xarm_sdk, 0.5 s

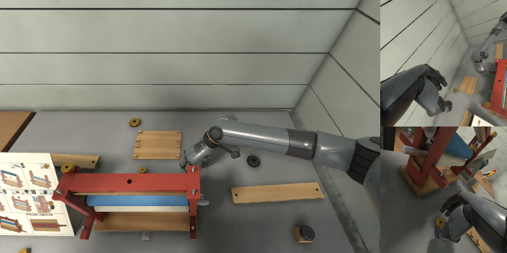R 452 -24 34, 1 0 -100, -33 94 0, 40, tips 17 19 124, 26 75 124, 6 75 124, -13 40 67. L 371 350 586, 1 -1 -100, -82 57 -1, 37, tips 16 -20 123, 26 -73 125, 6 -74 124, -13 -40 67. Base. Head 0 50. Camera 127 0 678, 64 0 -77, 0 -100 0
right.set_servo_cartesian([452.2, -24.1, 33.9, -179.8, 0.2, -160.5])
right.set_gripper_position(352)
right.move_thumb(16.8, 18.5, 123.8)
right.move_index(26.1, 74.7, 124.5)
right.move_middle(5.6, 74.8, 124.1)
right.move_ring(-13.1, 40.3, 66.7)
left.set_servo_cartesian([371.3, 350.3, 585.9, -179.2, 0.0, -125.1])
left.set_gripper_position(325)
left.move_thumb(16.3, -20.4, 123.1)
left.move_index(25.9, -73.2, 124.6)
left.move_middle(5.6, -73.8, 124.4)
left.move_ring(-13.1, -40.0, 66.6)
base.move(0.0, 0.0, 0.0)
head.move(-0.1, 50.5)

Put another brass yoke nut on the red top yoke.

right.set_servo_cartesian([452.2, -23.9, 14.1, -179.7, 0.3, -160.5])
right.set_gripper_position(353)
right.move_thumb(17.0, 18.1, 123.1)
right.move_index(26.1, 75.4, 125.1)
right.move_middle(5.6, 74.2, 123.8)
right.move_ring(-13.1, 40.3, 66.5)
left.set_gripper_position(326)
left.move_thumb(16.4, -20.7, 123.1)
left.move_index(25.9, -73.4, 124.4)
left.move_middle(5.6, -74.2, 124.3)
left.move_ring(-13.1, -39.8, 66.6)
